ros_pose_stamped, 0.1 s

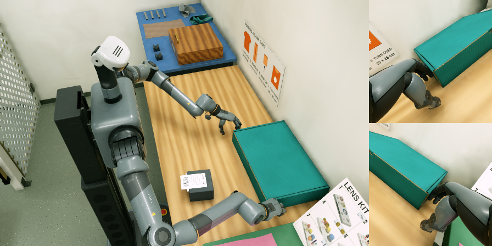R 570 -354 52, 9 21 -97, 98 18 13, 57, tips 16 10 124, 27 83 125, 6 84 125, -16 84 121. L 579 135 53, 8 -22 -97, -97 21 -13, 57, tips 17 -10 124, 27 -83 125, 6 -84 125, -16 -84 121. Base. Camera 150 -935 1214, 12 71 -69, 97 -23 -6
right_pose: {position: {x: 0.5699, y: -0.3540, z: 0.0515}, orientation: {x: -0.631, y: -0.767, z: -0.111, w: 0.034}}
right_gripper: {position: 0.0573}
right_thumb: {thumb_x: 0.0163, thumb_y: 0.0097, thumb_z: 0.1235}
right_index: {index_x: 0.0269, index_y: 0.0834, index_z: 0.1246}
right_middle: {middle_x: 0.0056, middle_y: 0.0836, middle_z: 0.1249}
right_ring: {ring_x: -0.0159, ring_y: 0.0838, ring_z: 0.1206}
left_pose: {position: {x: 0.5792, y: 0.1347, z: 0.0534}, orientation: {x: 0.619, y: -0.776, z: 0.113, w: 0.037}}
left_gripper: {position: 0.0572}
left_thumb: {thumb_x: 0.0166, thumb_y: -0.0098, thumb_z: 0.1235}
left_index: {index_x: 0.0269, index_y: -0.0834, index_z: 0.1248}
left_middle: {middle_x: 0.0056, middle_y: -0.0837, middle_z: 0.1246}
left_ring: {ring_x: -0.0159, ring_y: -0.0839, ring_z: 0.1208}
base: {forward: 0.0000, left: 0.0000, turn_left: 0.000}

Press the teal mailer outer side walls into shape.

right_pose: {position: {x: 0.5604, y: -0.3506, z: 0.0514}, orientation: {x: -0.627, y: -0.770, z: -0.111, w: 0.034}}
right_gripper: {position: 0.0577}
right_thumb: {thumb_x: 0.0164, thumb_y: 0.0096, thumb_z: 0.1235}
right_index: {index_x: 0.0269, index_y: 0.0851, index_z: 0.1246}
right_ring: {ring_x: -0.0154, ring_y: 0.0840, ring_z: 0.1206}
left_pose: {position: {x: 0.5691, y: 0.1310, z: 0.0533}, orientation: {x: 0.615, y: -0.779, z: 0.114, w: 0.039}}
left_gripper: {position: 0.0583}
left_thumb: {thumb_x: 0.0167, thumb_y: -0.0102, thumb_z: 0.1235}
left_index: {index_x: 0.0268, index_y: -0.0849, index_z: 0.1249}
left_middle: {middle_x: 0.0056, middle_y: -0.0833, middle_z: 0.1247}
left_ring: {ring_x: -0.0158, ring_y: -0.0832, ring_z: 0.1208}
